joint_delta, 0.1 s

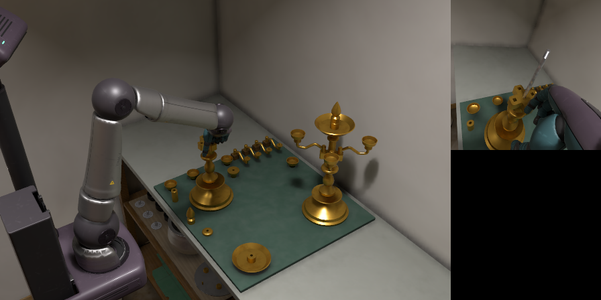R joints -8 18 -2 102 51 49 -65, 500 178 292, -20 22 -96, 70 71 2, 31, tips 15 15 124, 15 78 125, 7 43 74, -10 40 66, -22 39 59. Torso joints 772. Base. Camera -157 -1001 1258, 42 69 -59, 84 -54 -3

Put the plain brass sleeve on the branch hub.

R494464533637572412421499t500500500i500500500m500500499l500500500
